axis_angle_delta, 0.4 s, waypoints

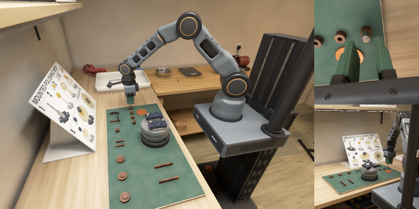R 511 -212 69, -1 1 -100, 2 -100 -1, 25. Base. Camera 551 580 526, -20 -83 -52, -97 22 2

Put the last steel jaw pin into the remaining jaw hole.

position: 0.3 0.0 -3.1; rotation: -0.84 -0.51 0.17 0.3
base: 0.0 0.0 0.0
